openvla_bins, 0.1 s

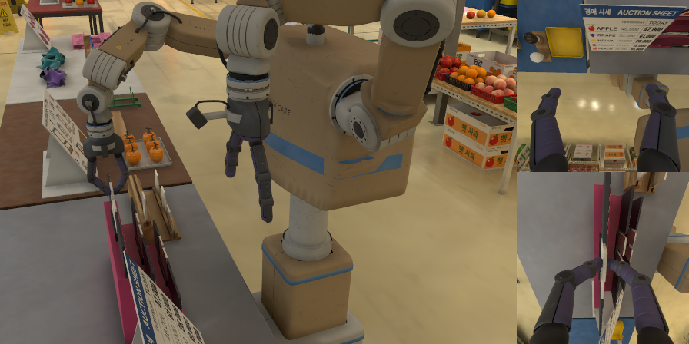R -360 43 1307, 2 89 45, 94 -16 29, 0, tips 0 -6 146, 0 10 146. L -16 26 811, -1 90 44, -39 -41 83, 126, tips 0 75 146, 0 -74 147. Base. Camera 888, 2 -90 -44

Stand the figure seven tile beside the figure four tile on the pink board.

128 130 129 128 128 128 0 128 128 128 128 128 128 128 128 128 128 128 128 255 128 128 128 128 128 128 128 128 128
